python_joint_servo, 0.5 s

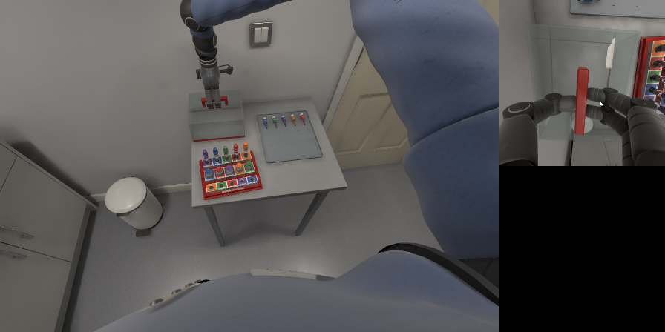R joints 99 7 -124 73 -61 18 -20, 889 25 1001, -1 0 -100, -100 3 1, 10, tips 0 -18 158, 15 14 161, -15 14 160. Torso joints 877. Base. Head -8 57. Camera 129 -13 1678, 53 -7 -84, -14 -99 0
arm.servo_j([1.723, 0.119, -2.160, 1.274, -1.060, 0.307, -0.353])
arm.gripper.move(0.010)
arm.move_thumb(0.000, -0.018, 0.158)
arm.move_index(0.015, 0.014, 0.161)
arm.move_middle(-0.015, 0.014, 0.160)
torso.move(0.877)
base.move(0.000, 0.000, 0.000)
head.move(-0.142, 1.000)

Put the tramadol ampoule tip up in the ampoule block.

arm.servo_j([1.710, 0.117, -2.163, 1.265, -1.054, 0.299, -0.357])
arm.gripper.move(0.000)
arm.move_thumb(0.000, -0.004, 0.151)
arm.move_index(0.015, 0.002, 0.154)
arm.move_middle(-0.015, 0.003, 0.154)
head.move(-0.142, 0.997)
